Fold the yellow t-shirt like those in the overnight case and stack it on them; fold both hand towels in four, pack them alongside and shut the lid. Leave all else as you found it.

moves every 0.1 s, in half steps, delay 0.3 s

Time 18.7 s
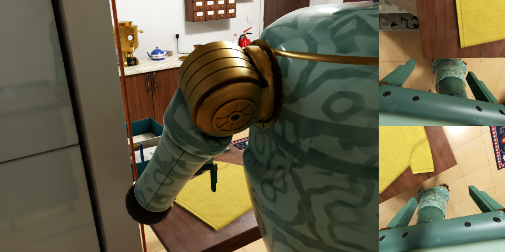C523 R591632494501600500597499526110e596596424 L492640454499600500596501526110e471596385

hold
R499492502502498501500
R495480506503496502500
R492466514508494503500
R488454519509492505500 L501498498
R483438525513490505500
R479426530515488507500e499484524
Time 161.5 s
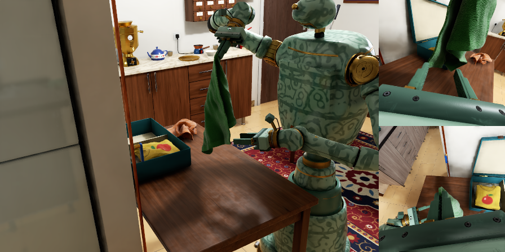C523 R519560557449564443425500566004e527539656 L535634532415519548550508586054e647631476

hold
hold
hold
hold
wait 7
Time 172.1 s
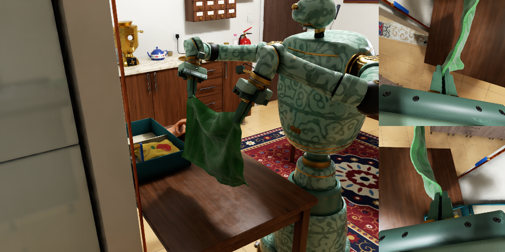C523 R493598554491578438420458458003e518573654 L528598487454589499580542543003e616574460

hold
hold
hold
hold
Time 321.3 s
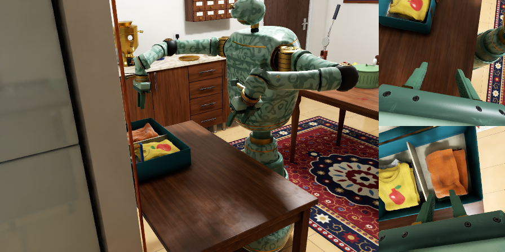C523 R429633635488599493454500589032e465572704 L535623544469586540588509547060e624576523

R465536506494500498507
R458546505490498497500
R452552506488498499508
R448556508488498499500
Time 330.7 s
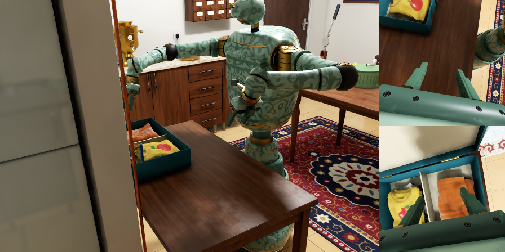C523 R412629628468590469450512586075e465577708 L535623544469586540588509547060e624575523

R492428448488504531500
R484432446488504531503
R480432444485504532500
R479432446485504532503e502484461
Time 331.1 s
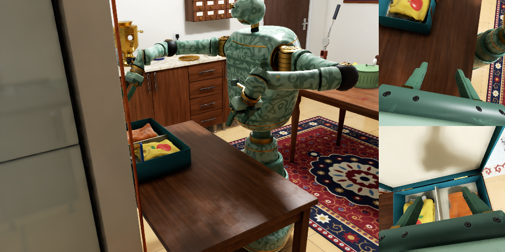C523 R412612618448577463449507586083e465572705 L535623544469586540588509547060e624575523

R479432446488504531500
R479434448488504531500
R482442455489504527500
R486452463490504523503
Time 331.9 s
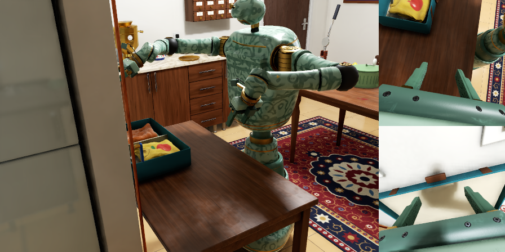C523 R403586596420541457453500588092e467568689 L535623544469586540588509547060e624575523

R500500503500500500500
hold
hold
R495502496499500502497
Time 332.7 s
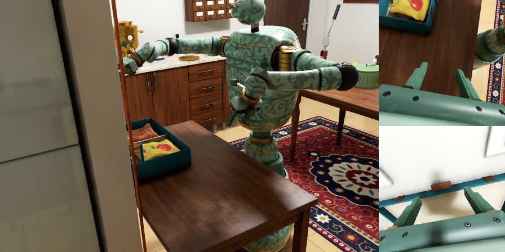C523 R402584594418536456453500588087e467569686 L535623544469586540588509547060e624575523

R478514480499500504500
R480510487
R486508492
R494504495
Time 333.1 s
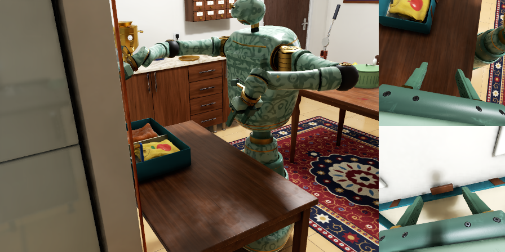C523 R396587589417535457453499588083e469572680 L535623544469586540588509547060e624575523

hold
hold
hold
hold
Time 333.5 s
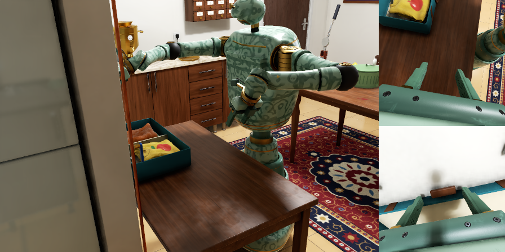C523 R393589588417534456453499588083e470572677 L535623544469586540588509547060e624575523

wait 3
R490500497500500500496
R479502491500500500493
R474506487
R477506490
R487502495
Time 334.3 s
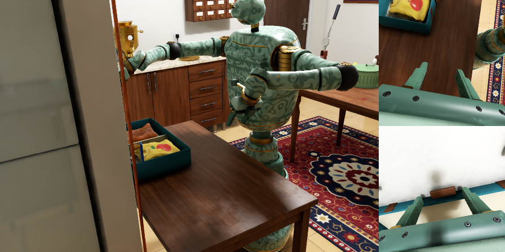C523 R392589587417534456453499588076e471573674 L535623544469586540588509547060e624575523

hold
hold
hold
R502500501497498500494
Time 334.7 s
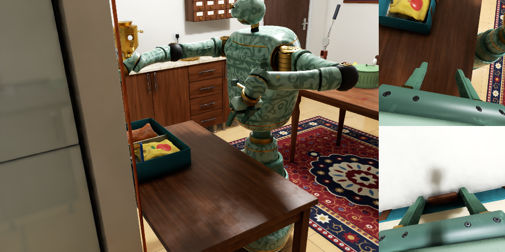C523 R388590585417534456453499588076e473573670 L535623544469586540588509547060e624575523

hold
hold
R502498501500500500494
hold
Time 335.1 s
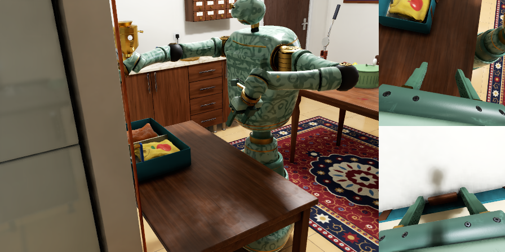C523 R388590585417533455452500588070e472573671 L535623544469586540588509547060e624575523

R502498501500500500494
hold
R503498500498500499494
hold
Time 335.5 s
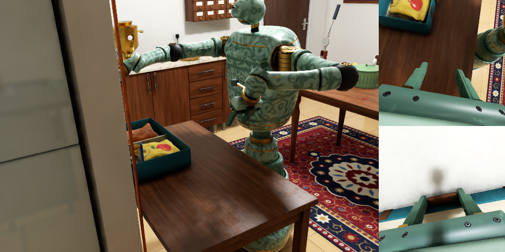C523 R388590585417534455452500588060e472573671 L535623544469586540588509547060e624575523

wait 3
R508498503e495492509
R515496507
R521496512
R526494513
R529496515500500497500
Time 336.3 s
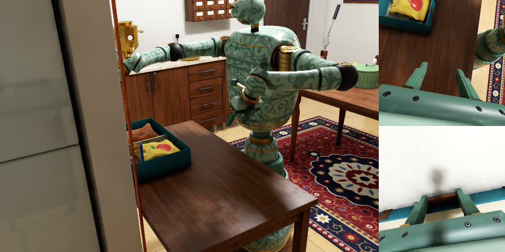C523 R389590586417533455452500588060e471572673 L535623544470586540588509547060e624576523

R532496517
R534496519500500497500
R532498517
R527498514
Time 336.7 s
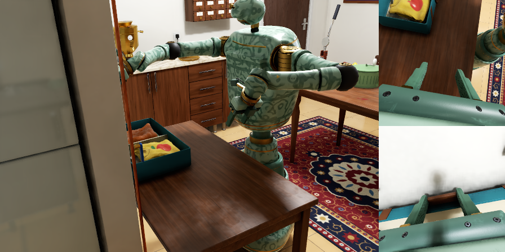C523 R394589588417533455452499588060e469572680 L535623544469586540588509547060e624575523

R523498513
hold
R506500502
R503500500500500497500
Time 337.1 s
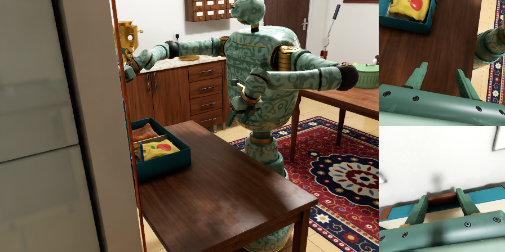C523 R400589592417533455452499588060e467572686 L535623544469586540588509547060e624575523

hold
hold
R511500506e498490509
R520500510
R526502515
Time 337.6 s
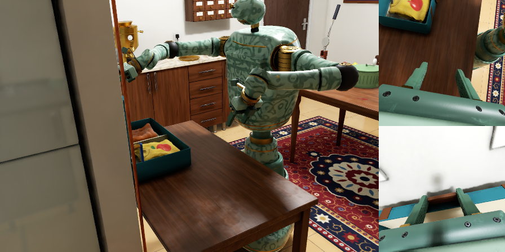C523 R401589592417534455452499588060e467572686 L535623544469586540588509547060e624575523

R530502516501500496500
R535504520
R540506521
R544508525
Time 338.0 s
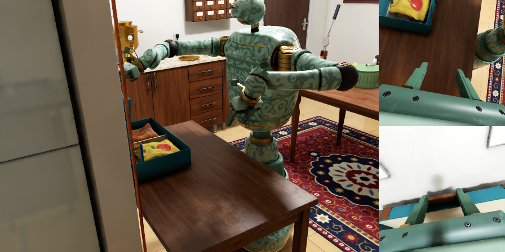C523 R405589595417534455452499588060e466572690 L535623544469586540588509547060e624576523

R546510526
R544512525501500496500e497500526
R543514523e497498526
R544516525
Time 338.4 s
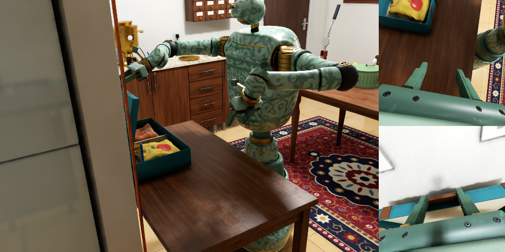C523 R414591600417534456452499588060e465573697 L535623544469586540588509547060e624576523

R544518525
R541520525501500496500
R540522524
R540524524
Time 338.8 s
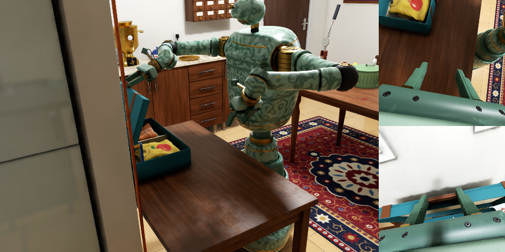C523 R424594605418535456452499588060e465575702 L535623544469586540588509547060e624576523

R538526522e500508516
R538526522
R535528520501500496500
R531526519
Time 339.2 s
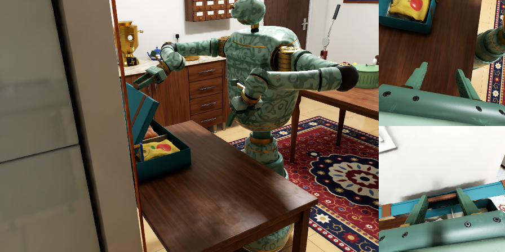C523 R433599610418536456452499588060e465577705 L535623544469586540588509547060e624576523

R526524515
R520518513
R517516511
hold
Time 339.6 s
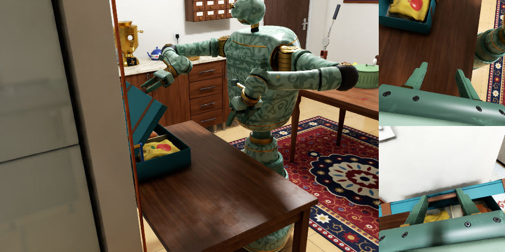C523 R440605614418537456452500588060e465581707 L535623544469586540588509547060e624575523

R503502502
hold
hold
R506506505
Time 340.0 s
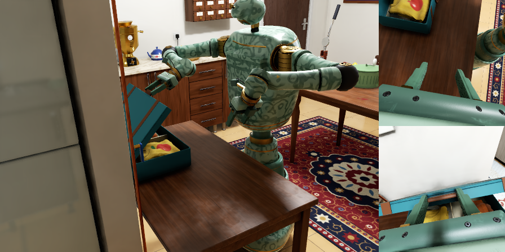C523 R443608615418537456452500588060e465583708 L535623544469586540588509547060e624575523

R514514508
R520522513500500497500
R523526513e500508503
R526534515500500497500
R528538517
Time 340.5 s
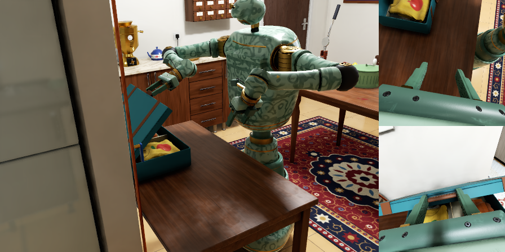C523 R445610616418537456452500588060e465585708 L535623544469586540588509547060e624575523

R528542517
R526542515500500497500
R525544514
R523544513500500497500e506524502
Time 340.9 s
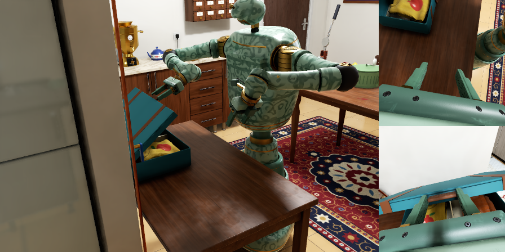C523 R451617619419538456452500588060e466590709 L535623544469586540588509547060e624576523

R521546512e506522502
R519548512501500498500e508526503
R517550511e509528502
R515550510500500497500e507526501
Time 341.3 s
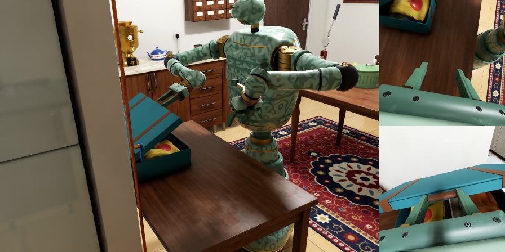C523 R457627622419539456452500588060e468596710 L535623544469586540588509547060e624575523

R514548508
R511546506
R509542505500500497500
R508540503
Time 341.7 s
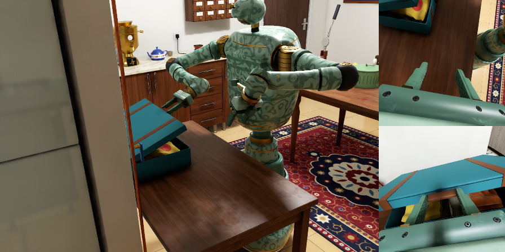C523 R461637625419540456452499588060e470602710 L535623544469586540588509547060e624576523

R506536502500500497500e504508498
R503530502
R502524501500500497500
R500518500
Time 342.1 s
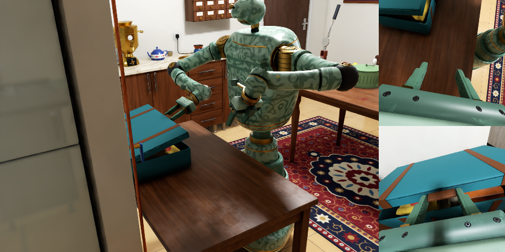C523 R463646626419540456452499588060e471606709 L535623544469586540588509547060e624576523

R498510499
hold
hold
hold
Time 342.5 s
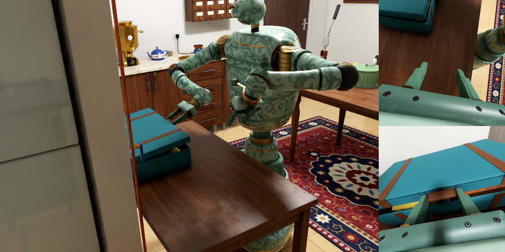C523 R464651626420541456452499588060e472608709 L535623544469586540588509547060e624575523

R500508500
R502518501
R502520501
R502518501500500497500
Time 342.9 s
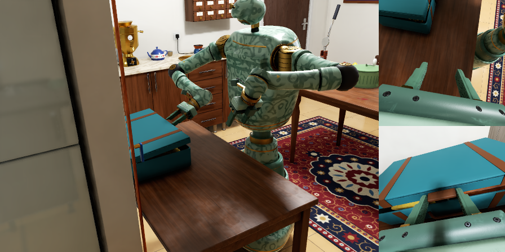C523 R464652626420541456452499588060e472608709 L535623544469586540588509547060e624575523

R502518501
R502518501e499502494
R502516501
R502516501
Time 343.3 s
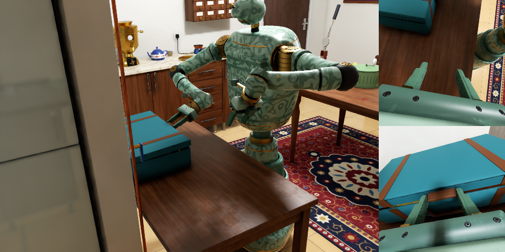C523 R464656627420540456452499588060e473610709 L535623544469586540588509547060e624575523

hold
hold
hold
R502506501
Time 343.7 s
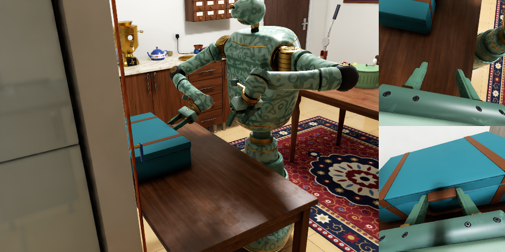C523 R465658627420540456452499588060e473611708 L535623544469586540588509547060e624576523

R502508501
R502510501
R502510501
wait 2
R502506501501500496512
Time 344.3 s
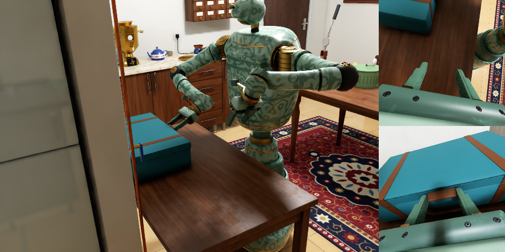C523 R465658627420540456452500588060e473611708 L535623544469586540588509547060e624576523

R502502501501500496520
R500496500
R504494501500500500504
R527486514500500500500
R546476526500500497500e508512516
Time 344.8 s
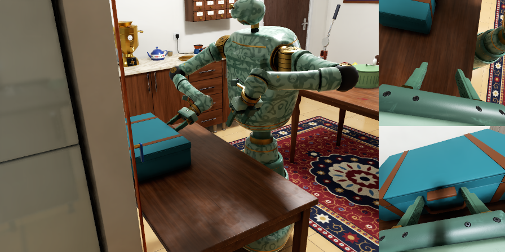C523 R465658627420542456452500588080e473611709 L535623544469586540588509547060e624576523

R536468528507502488500e501496518
R518462522512502479500e491478518
R511458519515500474500
R511458519517500472500
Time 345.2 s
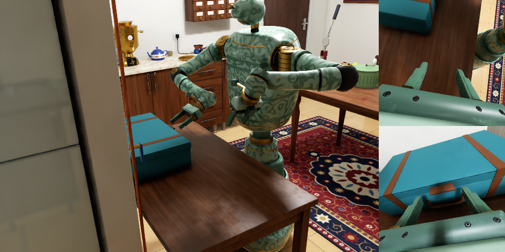C523 R472654631422546458452500588084e474612712 L535623544469586540588509547060e624576523

R512458520515502474500
R512458520515502474500
R511458519515500474500e482452504
R511460519515500474500
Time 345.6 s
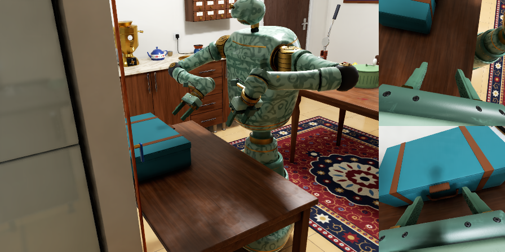C523 R474645635433565464453500588084e472606715 L535623544469586540588509547060e624576523

R507476513508502483500
hold
R500498500
hold
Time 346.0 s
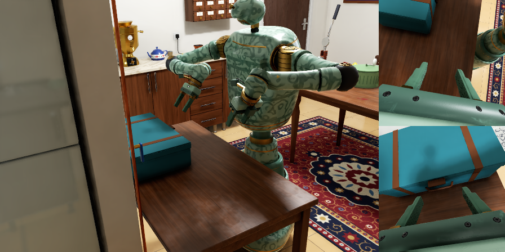C523 R477637639445578471453500588084e469597716 L535623544469586540588509547060e624576523

hold
hold
hold
hold
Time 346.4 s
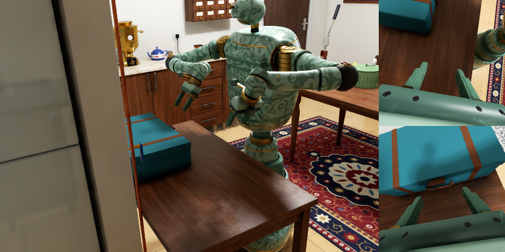C523 R476637639445578471454500589084e469597716 L535623544469586540588509547060e624576523

hold
hold
hold
hold
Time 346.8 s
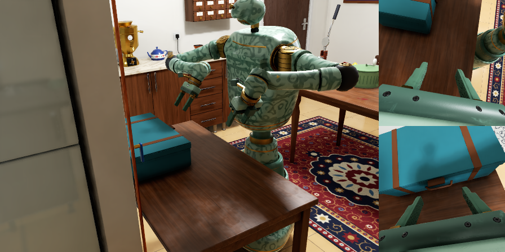C523 R476637639445578471454500589084e469597716 L535623544469586540588509547060e624576523

hold
hold
hold
hold
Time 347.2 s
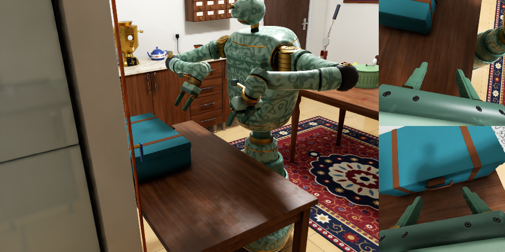C523 R476637639445578471454500589084e469597716 L535623544469586540588509547060e624576523

done
